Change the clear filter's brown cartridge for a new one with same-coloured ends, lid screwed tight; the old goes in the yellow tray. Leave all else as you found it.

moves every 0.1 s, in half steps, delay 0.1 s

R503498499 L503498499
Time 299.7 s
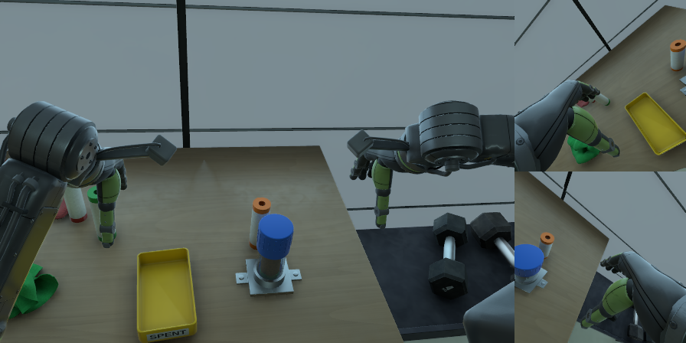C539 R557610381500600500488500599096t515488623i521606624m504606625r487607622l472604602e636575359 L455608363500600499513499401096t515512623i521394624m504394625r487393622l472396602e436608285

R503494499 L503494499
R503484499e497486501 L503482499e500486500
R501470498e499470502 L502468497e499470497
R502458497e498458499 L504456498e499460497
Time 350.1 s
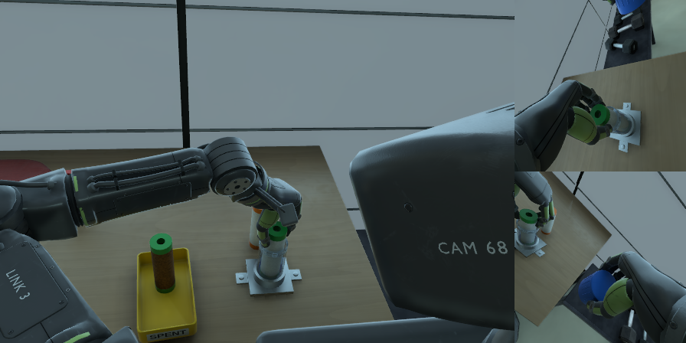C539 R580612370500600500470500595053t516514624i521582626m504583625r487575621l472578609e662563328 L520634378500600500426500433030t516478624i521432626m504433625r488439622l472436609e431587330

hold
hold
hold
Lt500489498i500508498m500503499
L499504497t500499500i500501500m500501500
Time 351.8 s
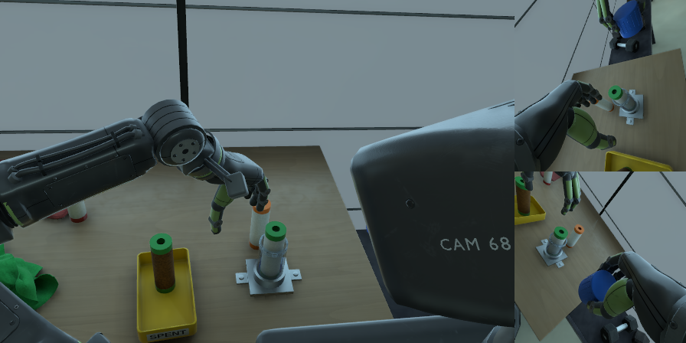C539 R559613373500600500438500578053t515514624i522581626m504583625r487575621l472578609e649559342 L497618372500600500426500433074t515498625i521409625m504409625r488409621l472407608e417581312

R405500509500450500500 L405490474
R404498511502452501500 L407488475
R402500510501450503500 L404488476
R405500509499452502500e422508546 L409488476
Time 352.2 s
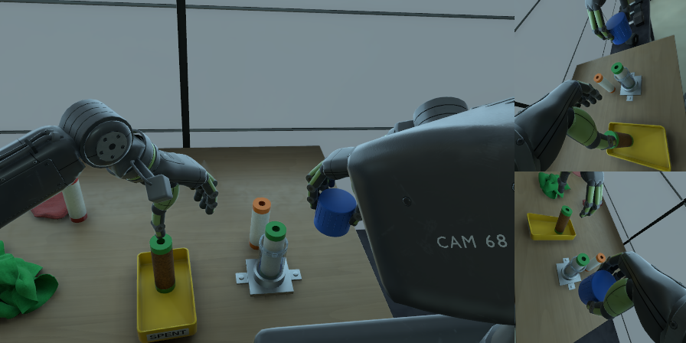C539 R540613375501600500416500554053t515514624i522581626m504583625r487575621l472578609e637558351 L478616367500600500426500433074t515498625i521409625m504409625r488409621l472407608e411582298

R417504509501460503500e425510538 L417490479
R432510507502472501500 L432492481
R455516505502484501500 L448492484
R477522502 L464494490
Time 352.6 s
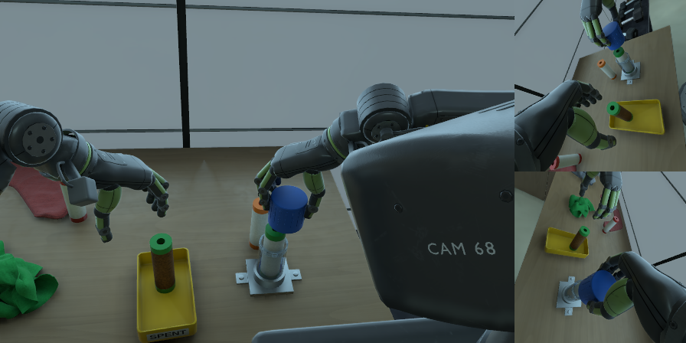C539 R522615377501600500404501529053t515514624i522581626m504583625r487575621l472578609e621560360 L461615363500600500426500433074t515498625i521409625m504409625r488409621l472407608e408582284

R494526501 L483494494
R501526498
R502526497
R502526497
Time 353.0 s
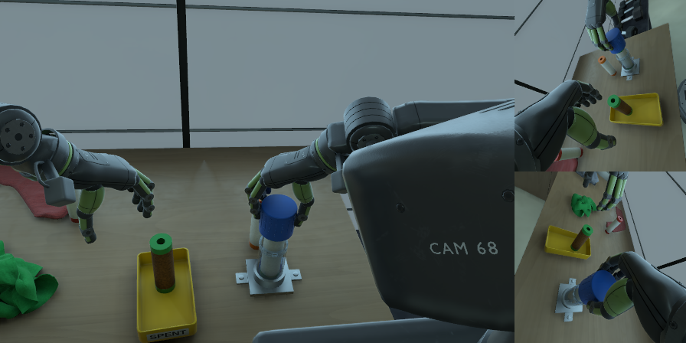C539 R520622377500600500404500528053t515514624i522581626m504583625r487575621l472578609e618564362 L457614362500600500426500433074t515498625i521409625m504409625r488409621l472407608e408582280

R503526499
R503524499
R504520498
R504514498
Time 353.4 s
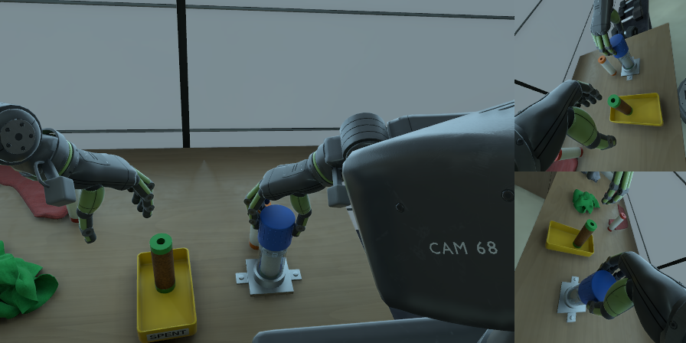C539 R520628377500600500404500528053t515514624i522581626m504583625r487575621l472578609e617567362 L457614362500600500426500433074t515498625i521409625m504409625r488409621l472407608e408582280

R503510499
R501508498t502526495i498485498m501490497
R501504498
hold
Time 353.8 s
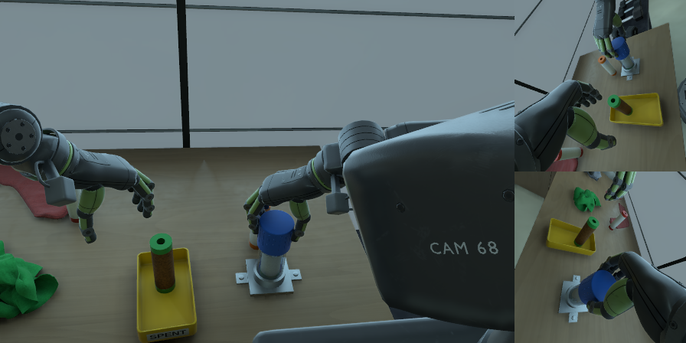C539 R520630377500600500404500528053t515514624i521581626m504583625r487575621l472578609e617568363 L457614362500600500426500433074t515498625i521409625m504409625r488409621l472407608e408582280

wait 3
R506500499 L506498499
R507500500
L506496499
hold
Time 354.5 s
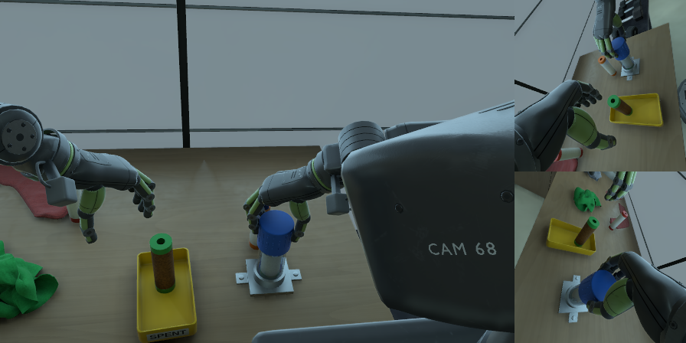C539 R520630377500600500404500528053t516515624i521582626m504583624r487575621l472578609e617568363 L457614362500600500426500433074t515498625i521409625m504409625r488409621l472407608e408582281

hold
R504498500500528500500
R504500498500556500500
R503500499500574500500e474488505 L502498497
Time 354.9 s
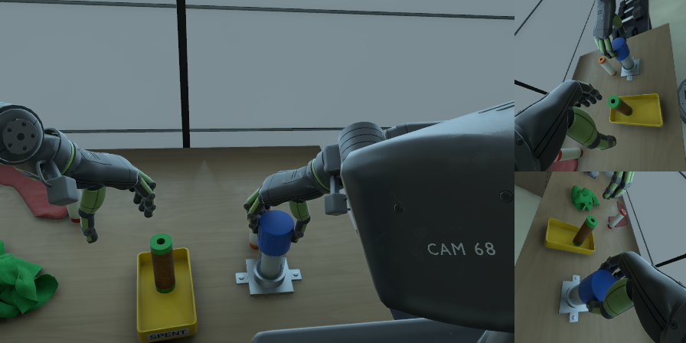C539 R520630377500600500409500541053t517515624i521582626m504583624r487575621l472578609e616566363 L457614362500600500426500433074t515498625i521409625m504409625r488409621l472407608e408582281

R503500499500584500500t499525495r501498500
R503500499500594500500
R502500501500602500500
R503500502500606500500
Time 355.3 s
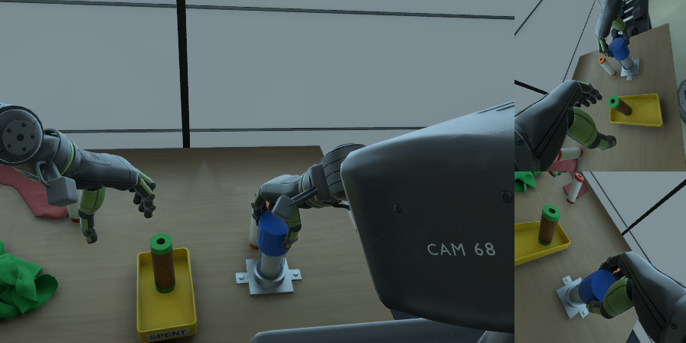C539 R519630377500600499445500583053t517515624i521582626m504583624r487575621l472578609e608565364 L457614362500600500426500433074t515498625i521409625m504409625r488409621l472407608e408582281

R503500502501608498500
R503500502501606498500
R505500503501606498500
R506500501500608500500e417530493
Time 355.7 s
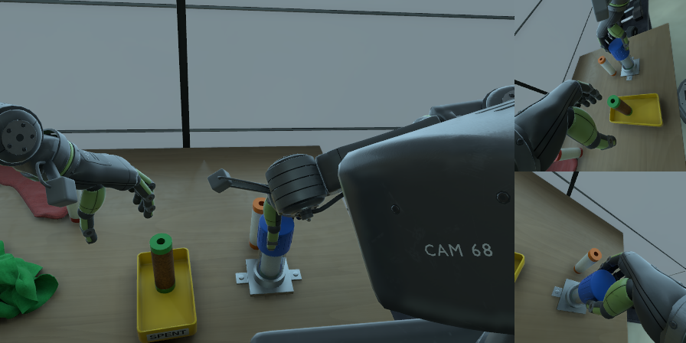C539 R519630378499600500532500595053t517514624i521582625m505583624r488575621l472578609e583565364 L457614362500600500426500433074t515498625i521409625m504409625r488409621l472407608e408582281

R506500501500606500500r501500500
R507500500500604500500
R507500500501606498500e436508482
R510500499498608499500e445486478
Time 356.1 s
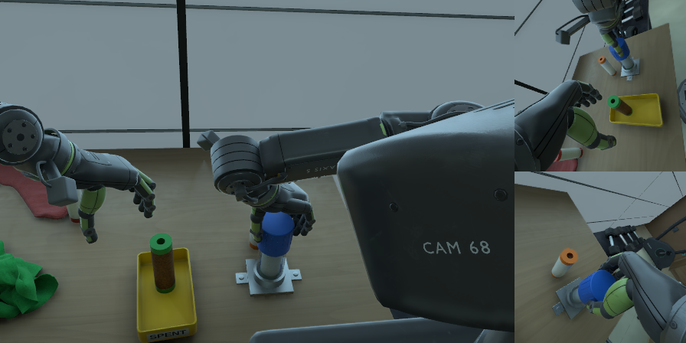C539 R519631379499600500586501552053t516514625i521581625m505582624r488575621l472578609e572571363 L457614362500600500426500433074t515498625i521409625m504409625r488409621l472407608e408582281

R510500499500608500500e454484479
R508500498500604500500e465498485
R508500498500606500500e481512493
R509500496499606502500
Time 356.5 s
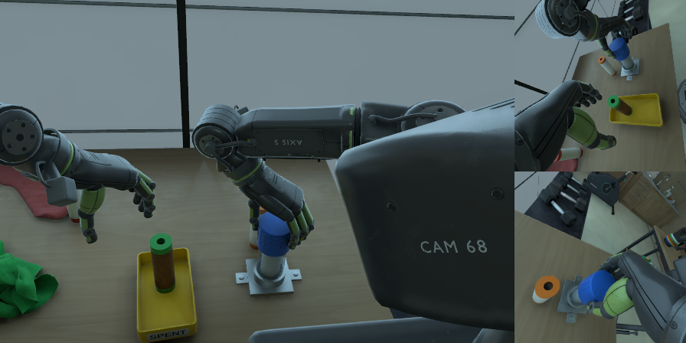C539 R520631379500600501593500464053t515513624i521581625m505582624r488575622l472578609e562569359 L457614362500600500426500433074t515498625i521409625m504409625r488409621l472407608e408582281

R508500495499606502500i499487499m500492499r499499500
R508500495499606502500
R506500494499608502500
R506500494499606502500
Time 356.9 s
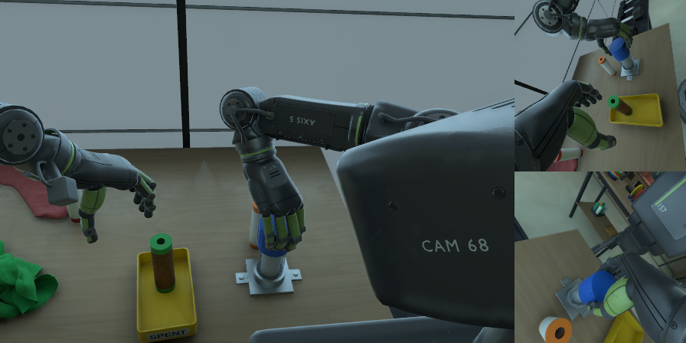C539 R521631379500600501538500408053t514513624i521581626m504582625r487575622l472578609e572573363 L457614362500600500426500433074t515498625i521409625m504409625r488409621l472407608e408582281

R504500493499606502500e592488519
R503500495501608503500
R503500495501608503500t504527495i499486498r501498500
R503500495501608503500
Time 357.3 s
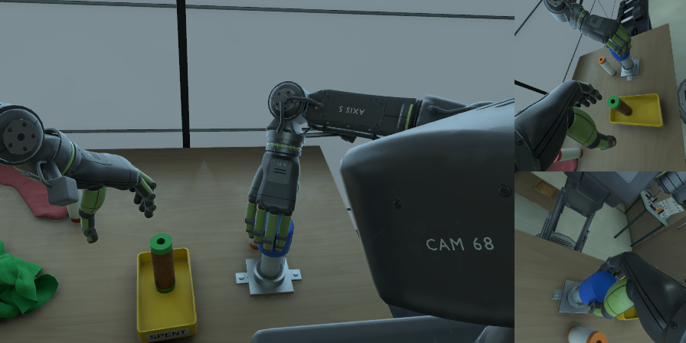C539 R521631378501600500460501409053t513514624i521581626m504583625r487576622l472578609e593569366 L457614362500600500426500433074t515498625i521409625m504409625r488409621l472407608e408582280

R502500497501606503500
R502500497502608501500
R502500497502608501500
R502502497501596503500
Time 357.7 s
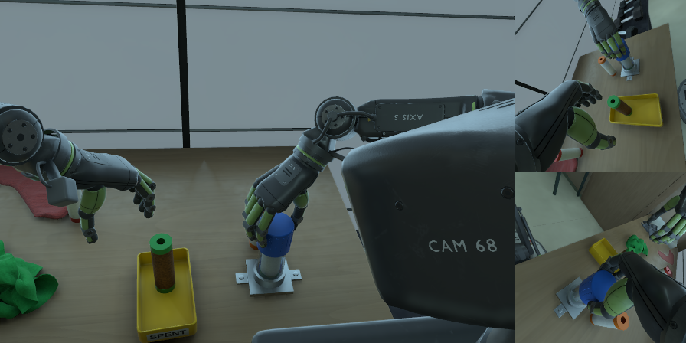C539 R521631377501600500410501457053t514514624i521581626m504583625r488576622l472578609e607561364 L457614362500600500426500433074t515498625i521409625m504409625r488409621l472407608e408582280

R504502498501578503500
R504502500502550501500
R506500499502522501500
hold
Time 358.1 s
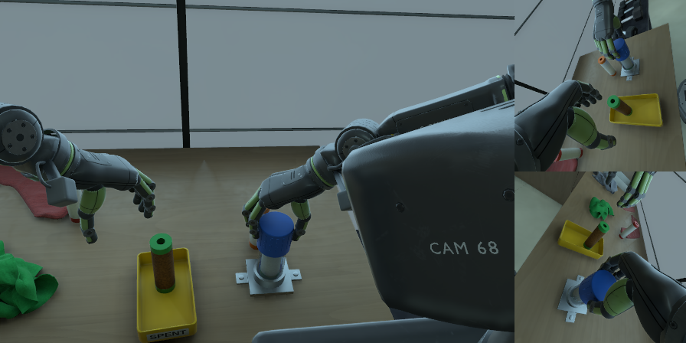C539 R520631377500600500401500514053t515515625i521582626m504583625r488576622l472578609e603541355 L457614362500600500426500433074t515498625i521409625m504409625r488409621l472407608e408582281

hold
R506500499t502524495m501490498r500497499
R504500500t501511498i500492499m500495499r500498500
R505498503t499500500i500500501m499500500r500501500
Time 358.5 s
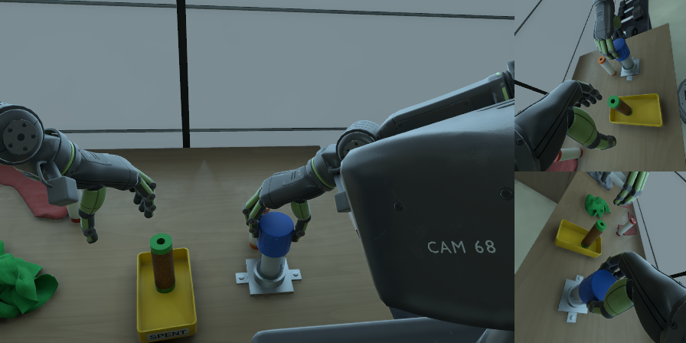C539 R520631377500600499401500516053t516515624i521582626m504584625r488576622l472578609e603541355 L457614362500600500426500433074t515498625i521409625m504409625r488409621l472407608e408582281

R505498503t499497500i500502500m500502500r500503500l500503500
R503498502503494499500t499496500i499504500m500504500r500505500l500505500
R502498501503472499500t499488499i499509499m500509500r500514500l500510500
R502498501502446501500t499490500i499509499m500509500l501508500
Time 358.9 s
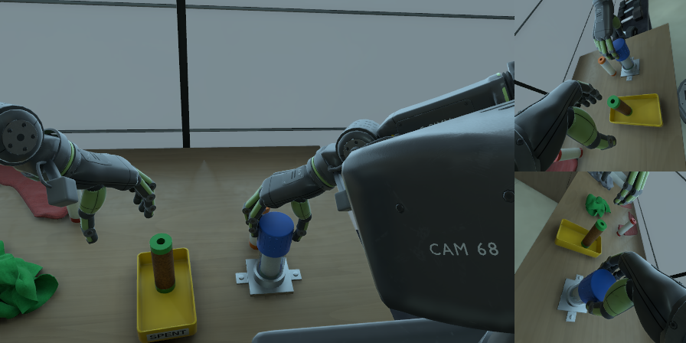C539 R520631377501600500401501511060t516512624i521586626m504587625r488580622l472582610e605545357 L457614362500600500426500433074t515498625i521409625m504409625r488409621l472407608e408582281

R504496500499422502500i500504500m500503500l501505499
R503496499500404500500t500498500i500499500m500498500l500504499
R502498497500394500500i500497500
R500498496500392500500t500501500
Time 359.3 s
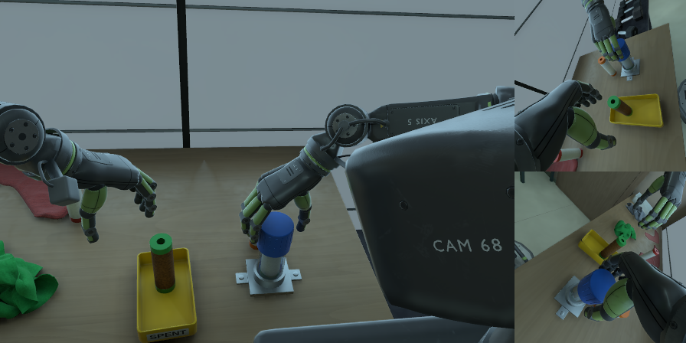C539 R521631378500600500413501451074t515503624i521592625m504592625r488591622l473589609e604566365 L458614362500600500426500433074t515498625i521409625m504409625r488409621l472407608e408582280

R502498497500394500500
R504498498500394500500
R504498498501392498500
R504498498503392499500e395526487
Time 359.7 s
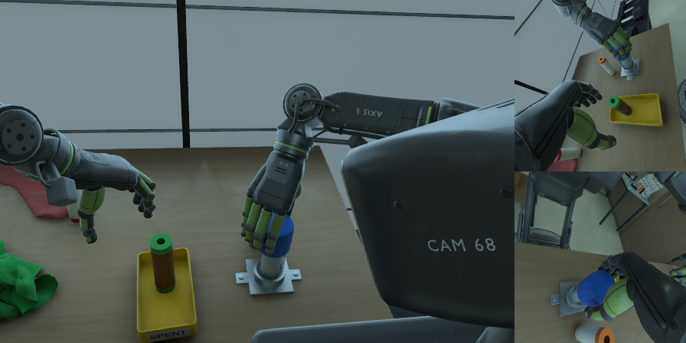C539 R520631378499600500466500406072t515503624i521590625m504591625r488591622l472591609e589572366 L457614362500600500426500433074t515498625i521409625m504409625r488409621l472407608e408582280

R503496499503392499500
R503498499502394497500
R503498499504394498500e430476473
R503498499504392498500e446460473
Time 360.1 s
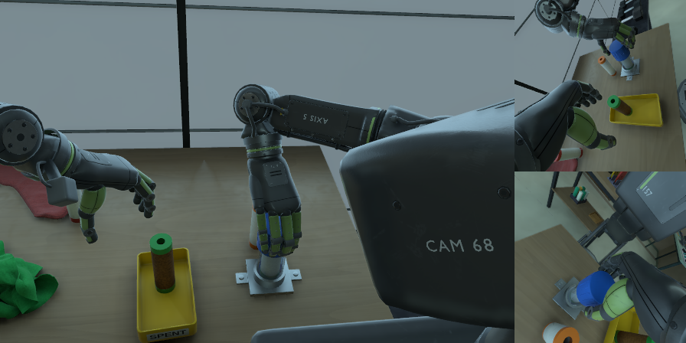C539 R520631378499600499554500416072t515504624i521590625m504591625r488591622l472591609e566574361 L457614362500600500426500433074t515498625i521409625m504409625r488409621l472407608e408582281

R504496500504394498500
R503498499501394498500e493482493
R503498499500394500500e511494505
R501498498500394500500e526502511
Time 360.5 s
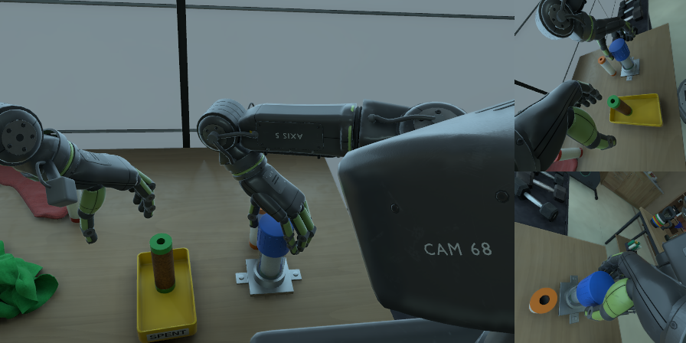C539 R520631378500600500596500471072t515504624i521590625m504591625r488591622l472591609e563569359 L457614362500600500426500433074t515498625i521409625m504409625r488409621l472407608e408582281

R501498498502396501500e534498514
R501498498502394501500e546502517
R501496498501394498500e553502517
R499498497501394498500e559480511
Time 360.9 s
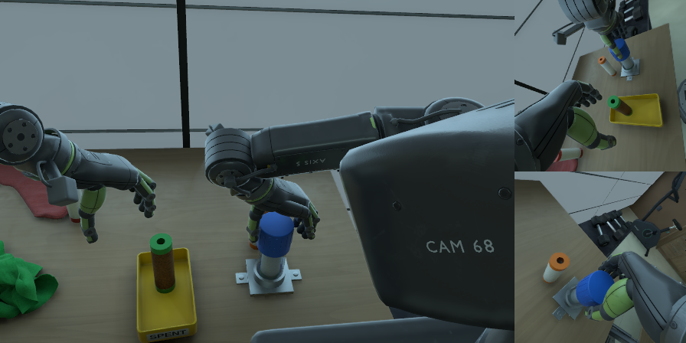C539 R520631378500600500581500559072t515504624i521590625m504591625r488591622l472591609e575569363 L457614362500600500426500433074t515498625i521409625m504409625r488409621l472407608e408582281

R502498497500396500500e565462505
R503498495500396500500
R502498497500394500500e592496508
R504498498500394500500
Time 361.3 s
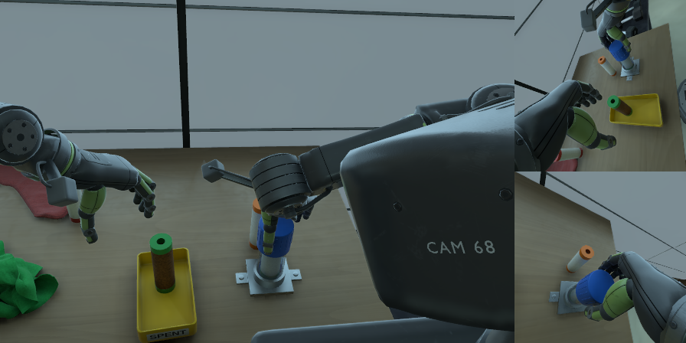C539 R520631378500600500524500597072t515504624i521590625m504591625r488591622l472591609e587563364 L457614362500600500426500433074t515498625i521409625m504409625r488409621l472407608e408582281

R504498498500394500500
R502498497500396500500
R502498497499406502500
R503498499499416502500
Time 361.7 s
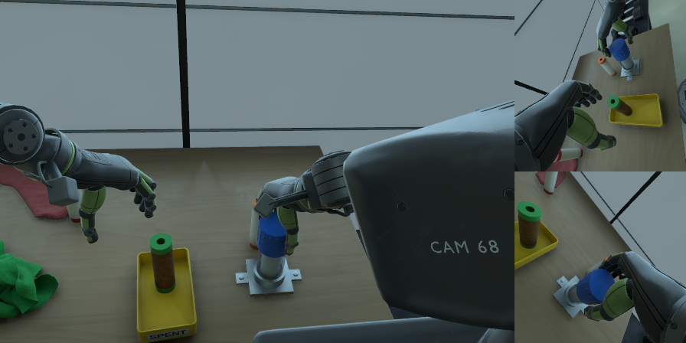C539 R520631377501600501439500579072t515504624i521590625m504591625r488591622l472591609e611566364 L457614362500600500426500433074t515498625i521409625m504409625r488409621l472407608e408582281

R502498501499422502500
R502496501499430502500
R503496499500448500500
R503498499500474500500
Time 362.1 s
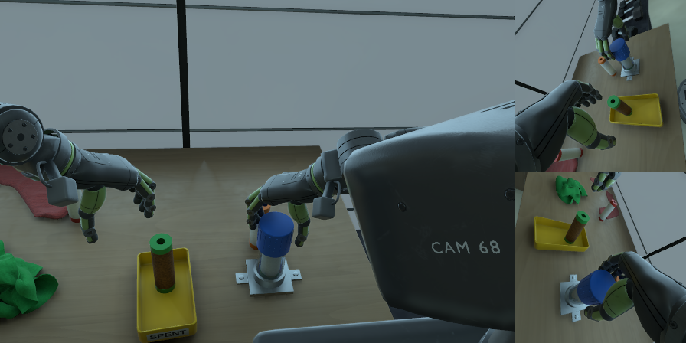C539 R520631377500600500408500539072t515504624i521590625m504591625r488591622l472591609e617568363 L457614362500600500426500433074t515498625i521409625m504409625r488409621l472407608e408582280

hold
hold
Rt500505500i500495500m500495500r500496500l500496501
R503502499i500494500l500495501
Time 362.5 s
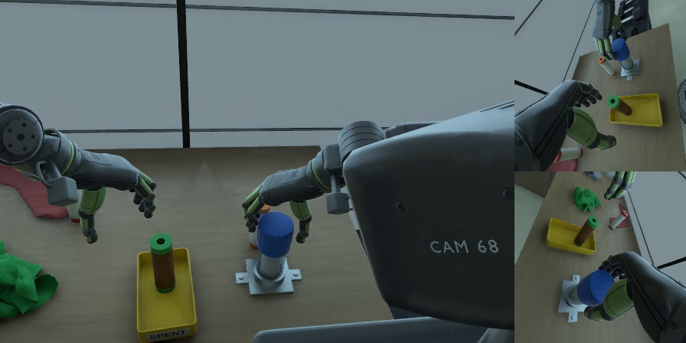C539 R520631378500600500404500528072t515504624i521590625m504591625r488591622l472591609e617569363 L457614362500600500426500433074t515498625i521409625m504409625r488409621l472407608e408582280

Rt500505500i500494500m500495500r500496500l500496500
Rt500505500i500495500m500495500r500496500l500500499
Rt500504500i500499500m500495500r500496500l499503498
R502498497500504500500t500504500m500495500r500496500l499503498
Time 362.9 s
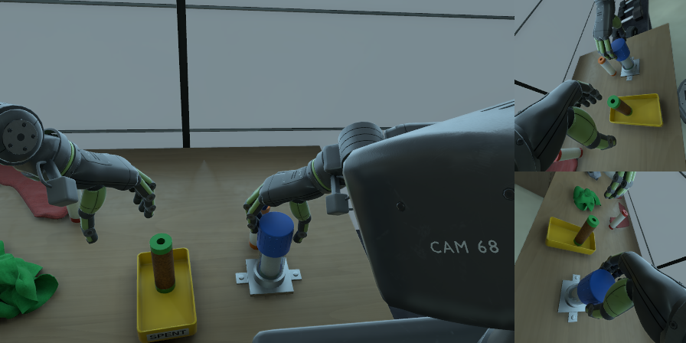C539 R520631378500600500404500529061t515509624i521585625m504585625r488587622l473583611e617569363 L457614362500600500426500433074t515498625i521409625m504409625r488409621l472407608e408582280

R504498498500526500500t500504500m500501500r500495500l499508498
R504498498500552500500t500501500i500499500m501500500r500495500
R502500497500572500500t500509499i500494500m500496499e474490505
R501500498500584500500t501518498i500488500m500493499l500502499
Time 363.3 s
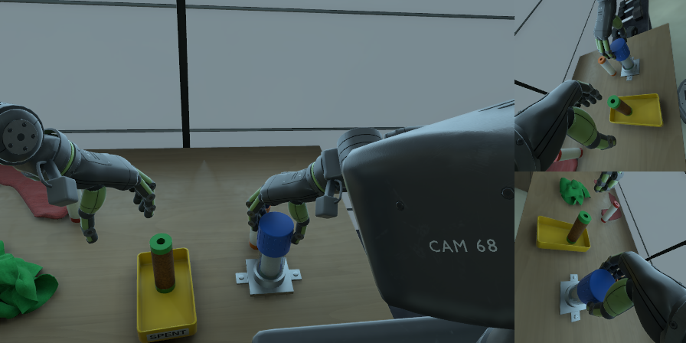C539 R520631378500600500415500553058t515512624i521585625m504585625r488580622l473589609e615567363 L457614362500600500426500433074t515498625i521409625m504409625r488409621l472407608e408582280

R501498498500594500500t502525495i500485499m500492499
R500498500500600500500m500492499l500499500
R502500501500604500500t502525495i499484498m500491499r500498500l500498501
R502498501500608500500m500491499
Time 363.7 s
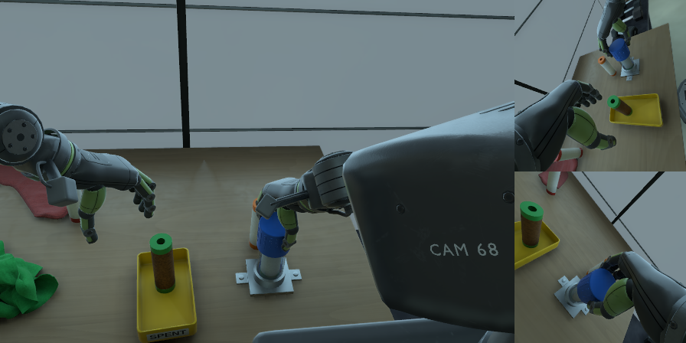C539 R520631377500600500471500596054t515515624i522583625m504583625r488579622l473589609e599565365 L457614362500600500426500433074t515498625i521409625m504409625r488409621l472407608e408582281

R503498502500610500500
R503498502500608500500t502526495l500501500
R503498502500608500500e419536494
R506500501500606500500
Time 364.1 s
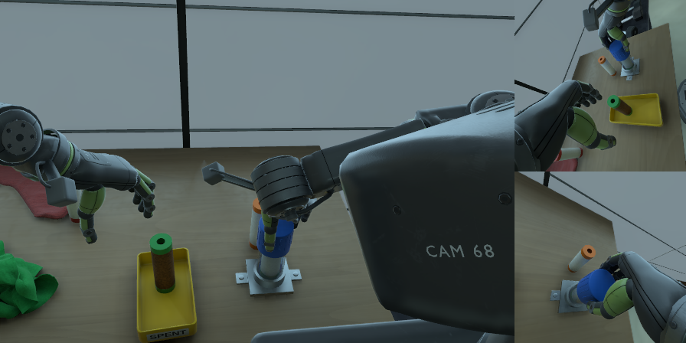C539 R519631378499600500541500591053t515514624i521583625m504582625r488577622l473588610e583567365 L457614362500600500426500433074t515498625i521409625m504409625r488409621l472407608e408582281

R506500501498608499500e431520486
R506500501498608499500e437494480
R509500501500606500500e447482479
R509500501500606500500e458490481
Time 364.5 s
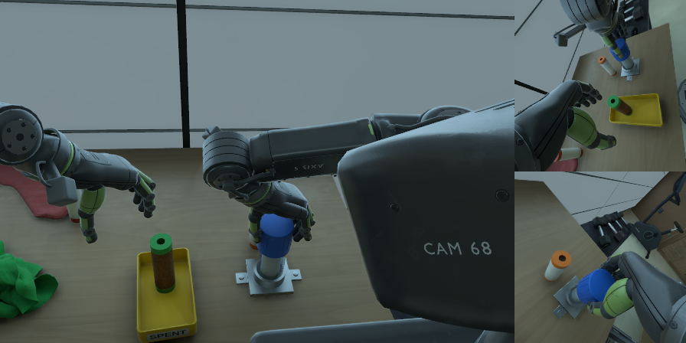C539 R519632378500600500594500533053t515514624i521582625m504582625r488577622l473588610e569571362 L457614362500600500426500433074t515498625i521409625m504409625r488409621l472407608e408582281

R509498501499608502500e466498486
R508498498499608502500e483508494
R508498498499608502500
R508498498499608502500
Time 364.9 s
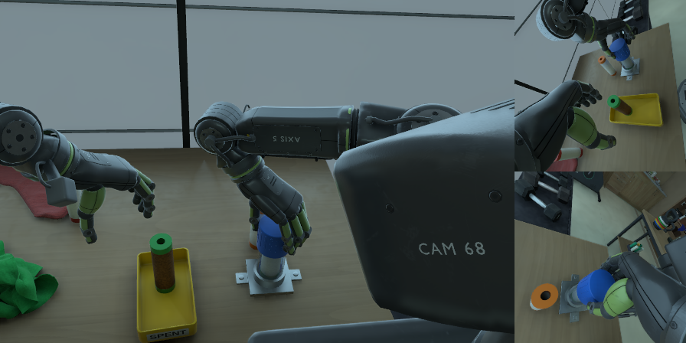C539 R520632378500600501590500456054t514513624i521582625m504581625r488577622l473588610e562570359 L457614362500600500426500433074t515498625i521409625m504409625r488409621l472407608e408582281

R508498495499608502500
R508498495499608502500
R508498495498608503500e577496524
R505498496498610503500
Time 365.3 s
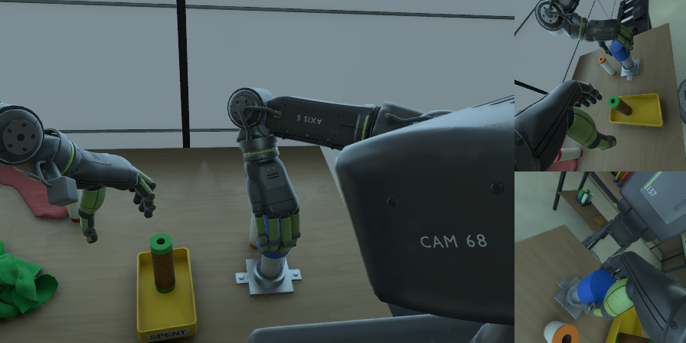C539 R520632378501600501519501402054t513513624i521581625m504581625r488577622l473588610e576573364 L457614362500600500426500433074t515498625i521409625m504409625r488409621l472407608e408582281

R505498496499608502500
R505498496499608502500
R503498495500608504500t507528495i499487499m501493499
R503498495500608504500
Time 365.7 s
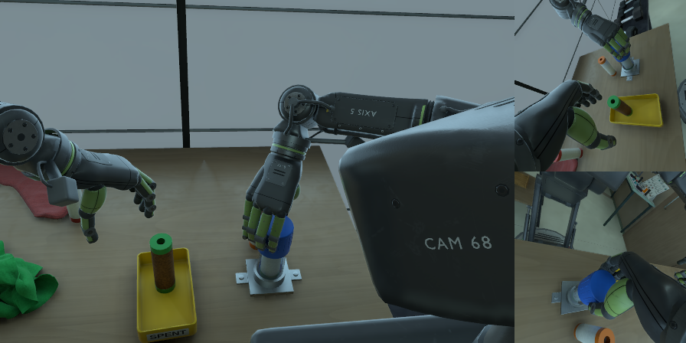C539 R520632378502600501442501418053t512513624i521582625m503582625r488577622l473588610e598568366 L457614362500600500426500433074t515498625i521409625m504409625r488409621l472407608e408582280

R502498497501608503500
R502500497499608502500
R502500497501596503500
R502500497501578503500
